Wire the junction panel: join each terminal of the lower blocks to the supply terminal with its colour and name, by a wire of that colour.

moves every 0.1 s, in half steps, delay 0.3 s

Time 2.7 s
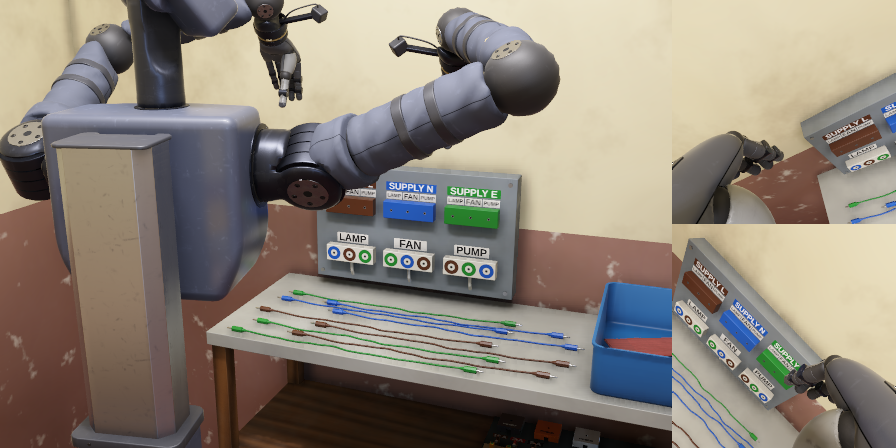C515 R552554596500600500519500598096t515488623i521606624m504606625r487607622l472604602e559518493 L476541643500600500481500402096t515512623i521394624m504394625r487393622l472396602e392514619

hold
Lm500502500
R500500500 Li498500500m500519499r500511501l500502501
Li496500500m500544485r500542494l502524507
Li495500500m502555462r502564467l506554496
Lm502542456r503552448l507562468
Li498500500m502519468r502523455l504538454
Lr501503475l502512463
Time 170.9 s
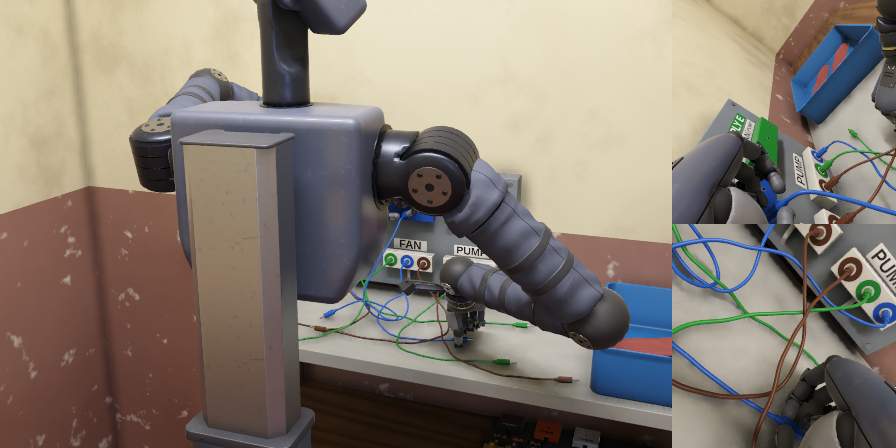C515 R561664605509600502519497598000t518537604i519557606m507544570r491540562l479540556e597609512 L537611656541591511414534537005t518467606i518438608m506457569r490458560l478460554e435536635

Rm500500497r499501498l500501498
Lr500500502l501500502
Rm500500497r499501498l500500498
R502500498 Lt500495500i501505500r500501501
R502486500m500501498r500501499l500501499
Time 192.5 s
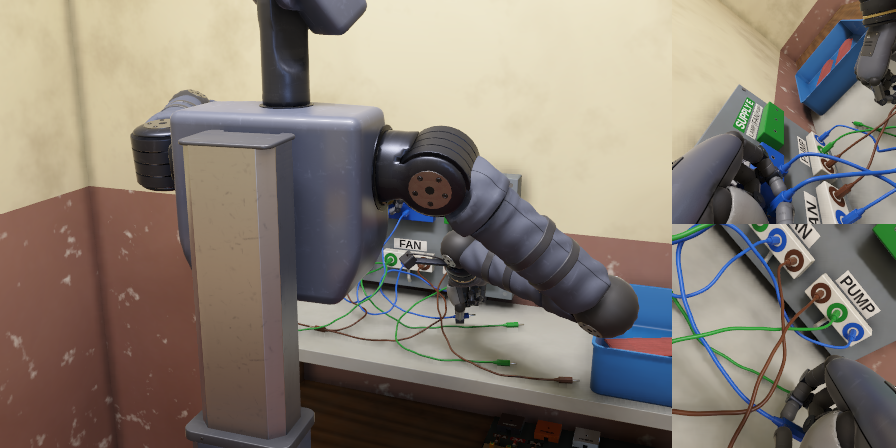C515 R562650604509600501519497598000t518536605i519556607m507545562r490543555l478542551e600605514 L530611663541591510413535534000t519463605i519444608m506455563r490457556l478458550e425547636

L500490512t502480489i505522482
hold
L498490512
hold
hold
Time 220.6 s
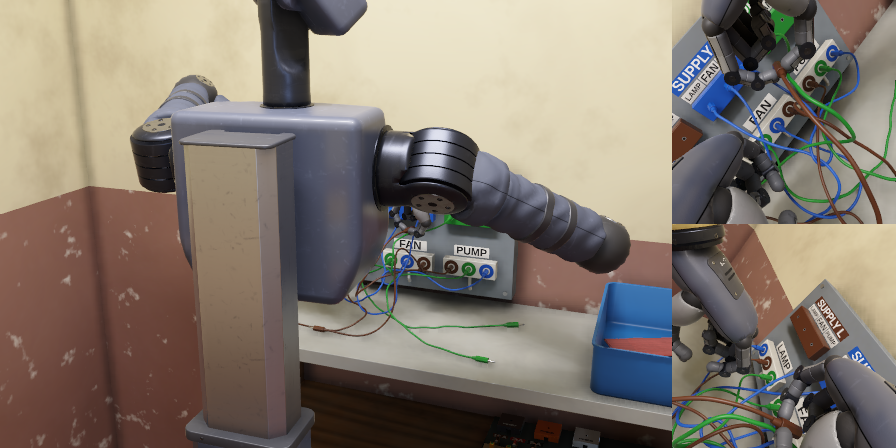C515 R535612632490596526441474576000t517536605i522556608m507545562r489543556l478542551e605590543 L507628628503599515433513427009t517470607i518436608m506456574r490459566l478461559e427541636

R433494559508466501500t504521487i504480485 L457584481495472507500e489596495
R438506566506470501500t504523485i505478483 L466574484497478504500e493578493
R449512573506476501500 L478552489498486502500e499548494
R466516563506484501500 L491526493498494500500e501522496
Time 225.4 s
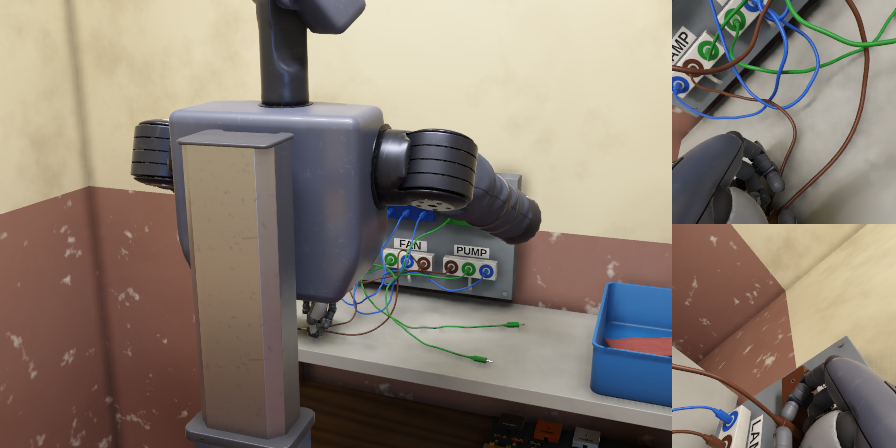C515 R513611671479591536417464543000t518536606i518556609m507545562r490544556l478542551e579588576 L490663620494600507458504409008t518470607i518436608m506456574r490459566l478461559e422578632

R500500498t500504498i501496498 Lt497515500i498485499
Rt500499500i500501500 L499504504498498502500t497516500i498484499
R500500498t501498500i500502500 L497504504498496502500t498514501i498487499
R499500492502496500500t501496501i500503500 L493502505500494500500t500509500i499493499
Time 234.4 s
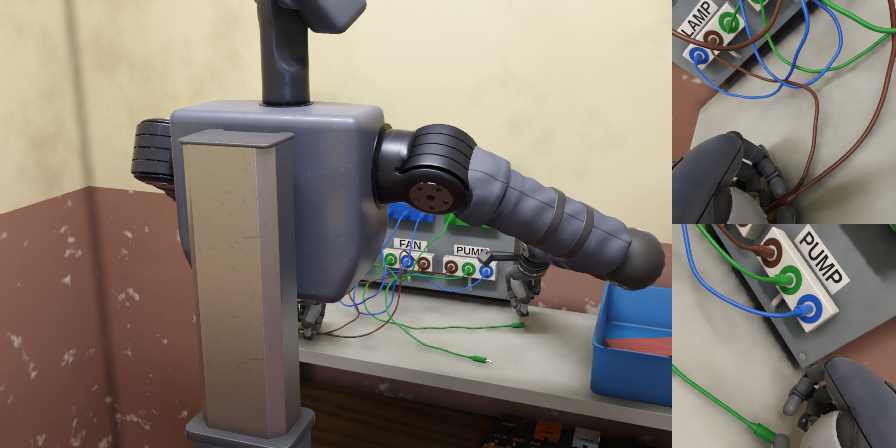C515 R595654621508600504495497600009t517530606i518564608m506543574r490540566l479539559e611589519 L485664617492600505475503403001t518466606i520445607m507456572r490460564l479460558e422582630

L498494496t504479488m500500497l501499498
L499480496m500500497r500500497l500500498
L503464496t504478487i506523483m500500497l500500498
L505452491e503478510
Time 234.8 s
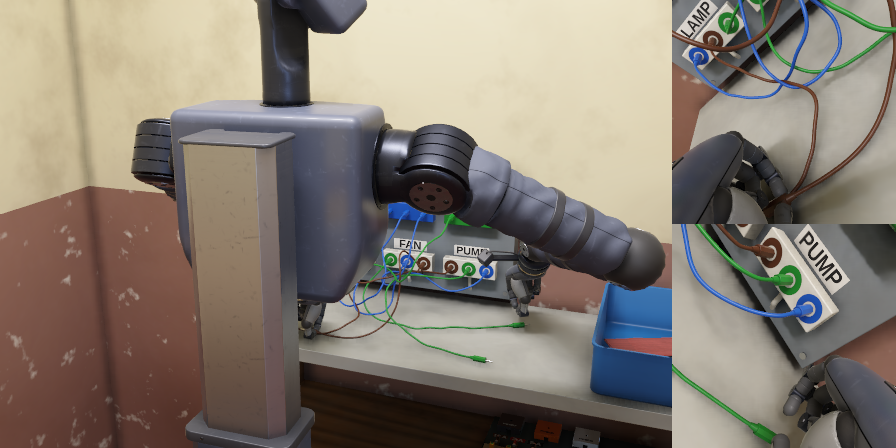C515 R595654621508600504495497600009t517530606i518564608m506543574r490540566l479539559e611588519 L486663617492600505474503403000t517464604i519445607m507456568r490460560l479460555e422582630

L505456491t504478486m500500497r500499498l500499498e505478509
L503468494e507484505
L501484496e502494502
Lm500499499r499499499l500499499
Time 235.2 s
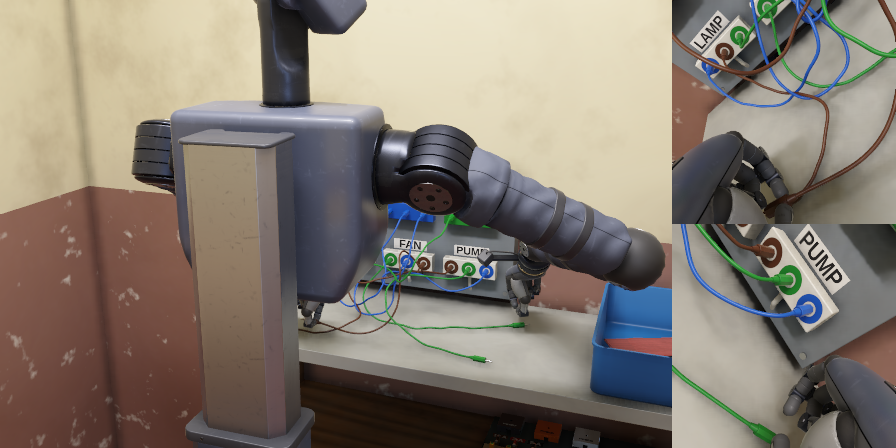C515 R595654621508600504495497600009t517530606i518564608m506543574r490540566l479539559e611589519 L486655615492600505474503403000t517464605i519445608m507456565r490460558l479459553e421579631

hold
hold
hold
hold
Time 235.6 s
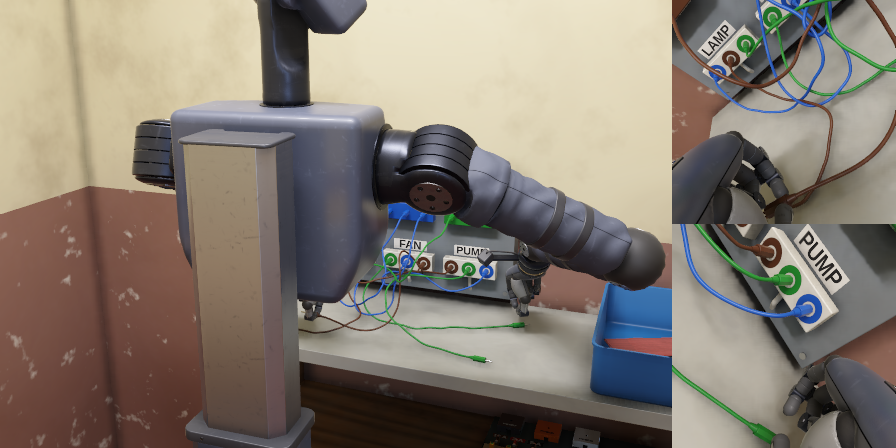C515 R595654621508600504495497600009t517530606i518564608m506543574r490540566l479539559e611589519 L486652614492600505474503403000t517464605i519445608m507455562r490458556l478458551e422578632

L501490504502508498500
L499476508501516496500
L498462512503526496500
L498452516505532493500e456444506
L503448522505534493500e452436504
L508446529505536493500e447432499
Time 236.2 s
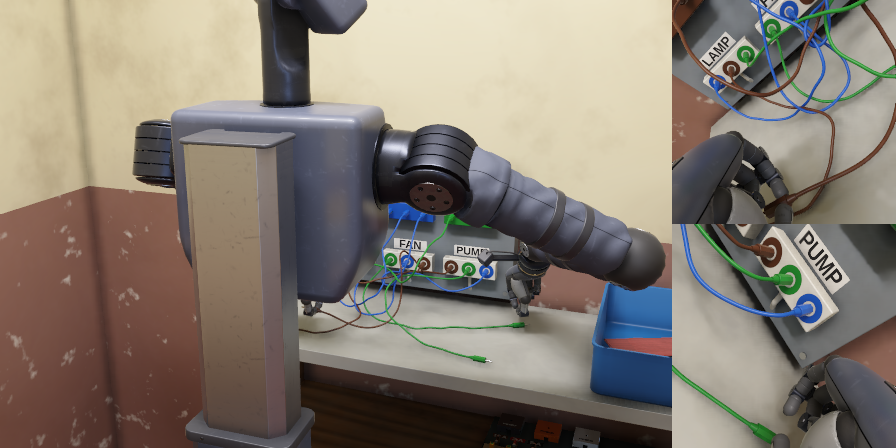C515 R595654622508600504495497600009t517530606i518564608m506543574r490540566l479539559e611589519 L487650615494600506469504405000t517464605i519445608m507455562r490458556l478458551e420575633

L511446535505536493500
L509446537505536491500
L504448534503536492500
L498448529503536494500
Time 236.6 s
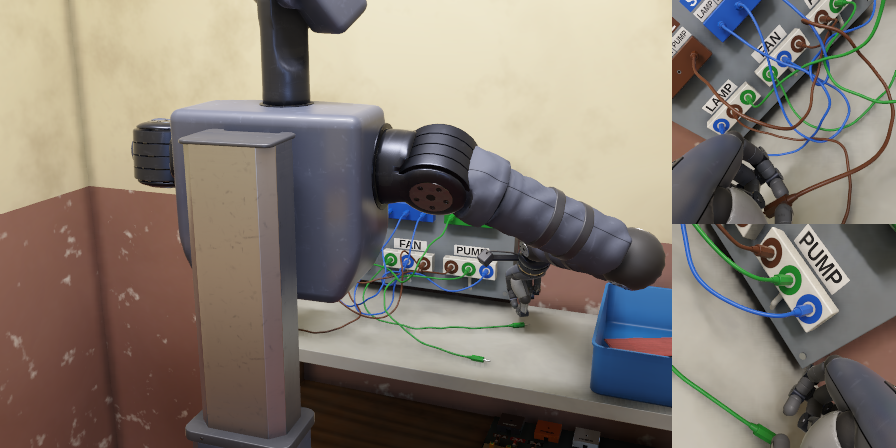C515 R595654622508600504495497600009t517530606i518564608m506543574r490540566l479539559e611588519 L487639620500599511446509416000t517464605i519445608m507455562r490458556l478458551e410562633

L493450521505536493500e429470465
L492454513505536491500
L493460509505536491500
L496466513505538493500e466456474
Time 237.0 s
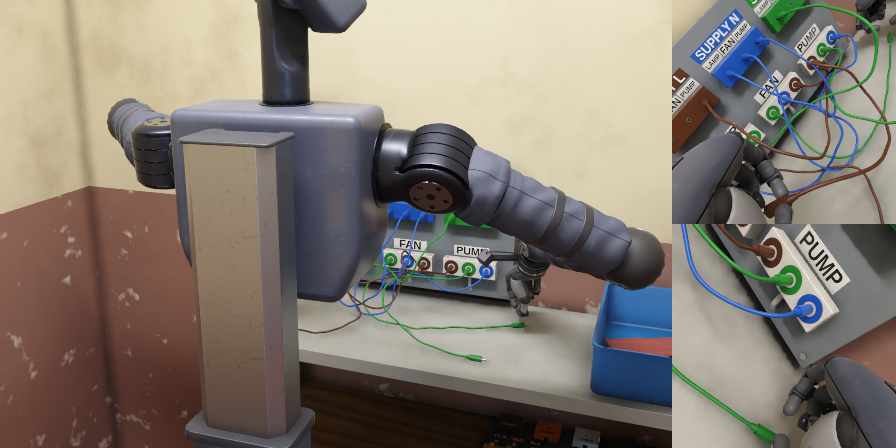C515 R595654622508600504495497600009t517530606i518564608m506543574r490540566l479539559e611588519 L489626628509599513424516437000t517464605i519445608m507455562r490458556l478458551e396550629

L503472526503538494500e486450484
L511476541503536494500e507446495
L514478549505536493500
L515478551505536491500
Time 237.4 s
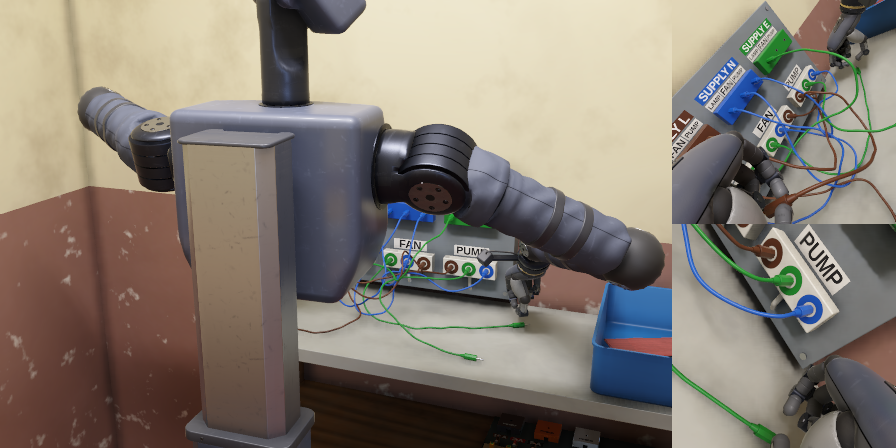C515 R595654621508600504495497600009t517530606i518564608m506543574r490540566l479539559e611589519 L488618631518597513411522461000t517464605i519445608m507455562r490458556l478458551e385543622

L517476550505536491500
L515476551505536493500e546458512
L515478551505536493500e540484515
L517486552503536494500e535510520
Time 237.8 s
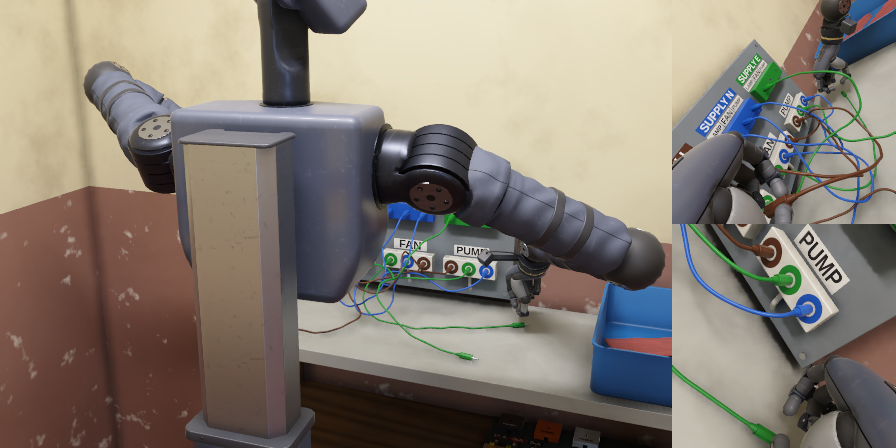C515 R595654622508600504495497600009t517530606i518564608m506543574r490540566l479539559e611589519 L491613642527596511405528487000t517464605i519445608m507455562r490458556l478458551e389531622

L528500563503536494500e540540531
L535516570503532494500e547564538
L534522560503524496500e543566533
L526520543502514498500e533552522
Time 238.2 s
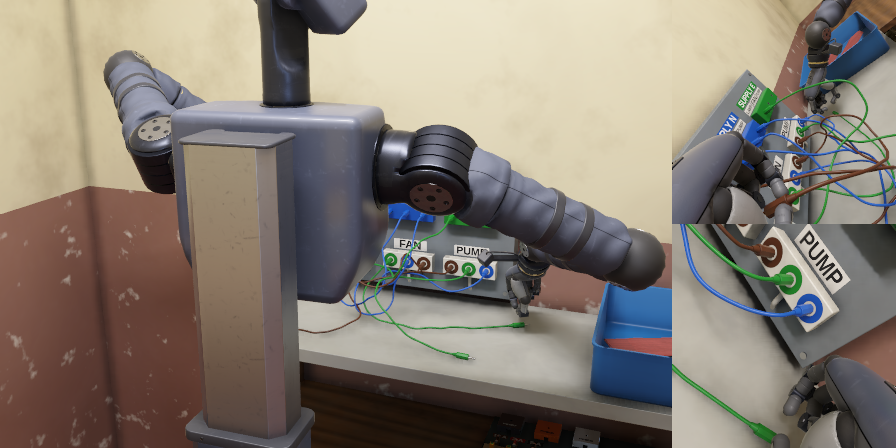C515 R595654621508600504495497600009t517530606i518564608m506543574r490540566l479539559e611589519 L495609653534594506407533514000t517464605i519445608m507455562r490458556l478458551e398526625

L513510521502506498500
hold
hold
hold
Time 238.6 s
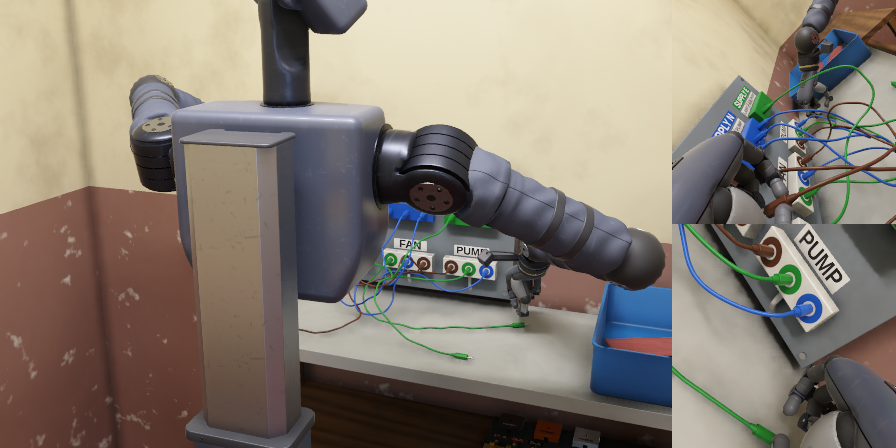C515 R595654622508600504495497600009t517530606i518564608m506543574r490540566l479539559e611589519 L502613665537593501411535529000t517464605i519445608m507455562r490458556l478458551e407539632

L500500502
hold
hold
hold
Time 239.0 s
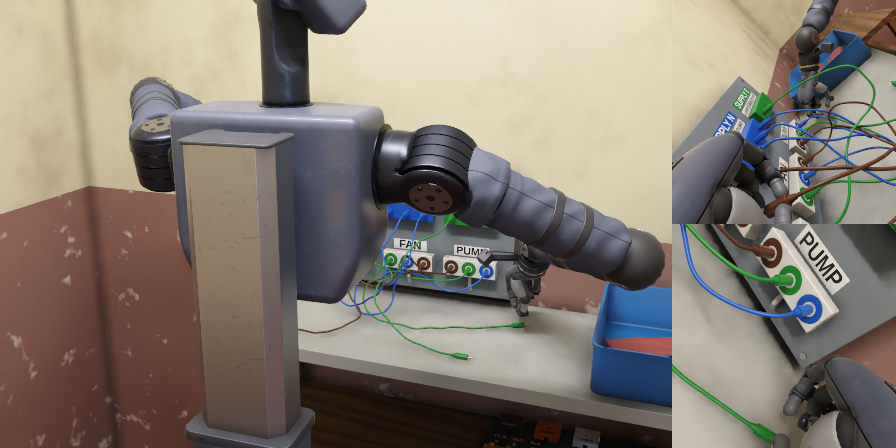C515 R595654621508600504495497600009t517530606i518564608m506543574r490540566l479539559e611589519 L502613664538593502411535529000t517464605i519445608m507455562r490458556l478458551e408540632

hold
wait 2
R498516502500498500500 L504496514500502500500e506508503
R498530502500494500500 L509494525e513518506
R499540504500492500500 L512496529
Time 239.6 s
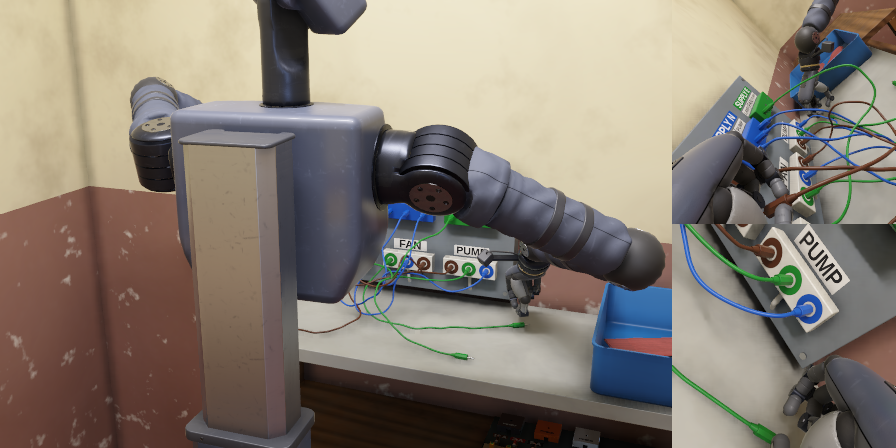C515 R595654622508600504495497600009t517530606i518564608m506543574r490540566l479539559e611589519 L502613665538593502411535529000t517464605i519445608m507455562r490458556l478458551e408540632

R499540504500492500500 L512496529502500500500
R498534502 L511496523
R500522500 L508498515502498500500
R500510498 L503498508504498499500
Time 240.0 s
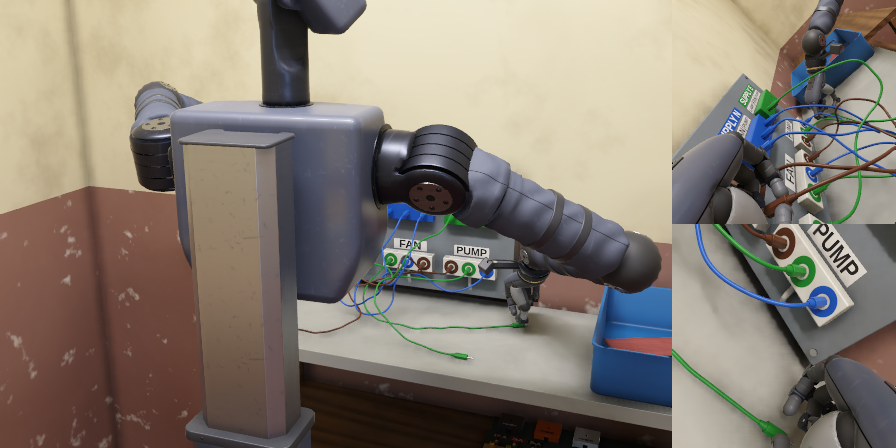C515 R595659622508600504491497600009t517530606i518564608m506543574r490540566l479539559e610591521 L504612669538593502411535530000t517464605i519445608m507455562r490458556l478458551e410543633

L499498506506498497500
R500506500 L499494508506498497500
L498488512506496497500
L500488514508496497500
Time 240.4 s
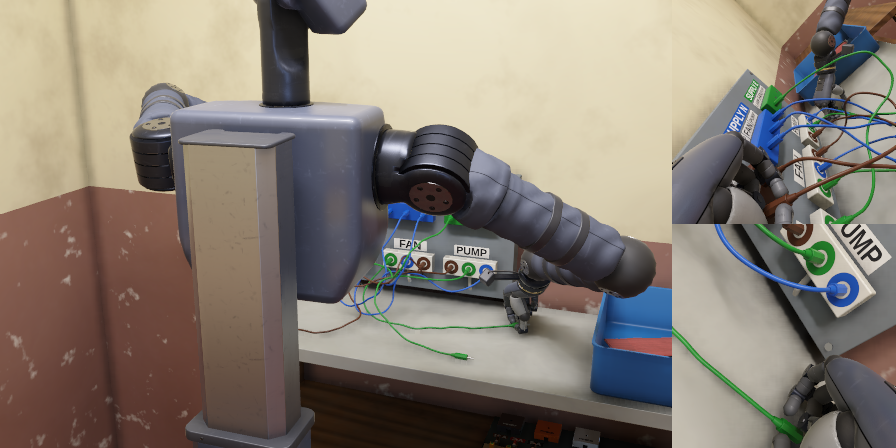C515 R595664622508600504489496599008t517531606i518564607m506543574r490540566l479539559e608592522 L505612672538592504411535530000t517464605i519445608m507455562r490458556l478458551e413543634

L500490516508496497500
L500494516
Rt500499501i499500501 L500494516t503477485i506524481r500499500
hold
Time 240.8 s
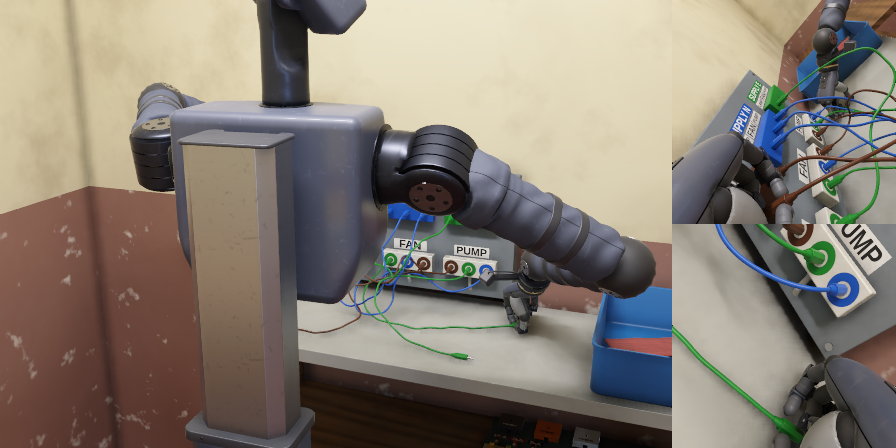C515 R595664622508600505489496599008t517531606i518564607m506543574r490540566l479539559e608593522 L505611673539592508412536530000t518464606i519445609m507455562r490458556l478458551e411543634

hold
hold
Rt501499501
Rt501500501i500500501 Lt503478486i506523481
